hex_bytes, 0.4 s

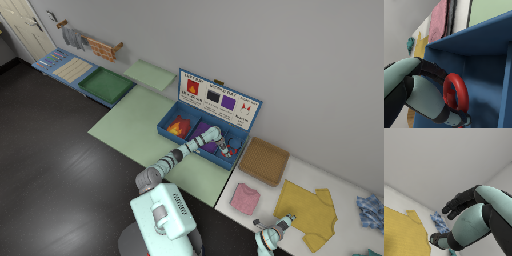R 452 1073 192, 43 87 25, 75 -50 43, 35, tips 12 16 105, 18 63 106, 3 63 105. L 243 1303 669, 33 93 19, -49 0 87, 62, tips 13 -4 105, 17 -78 106, 4 -78 106. Base. Camera 1385, 0 83 56, 100 -1 0

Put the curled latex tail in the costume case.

8008008008008008009038008008008008008008008008008778058EB7F37DE8056C7800800800800800800800800800800800800
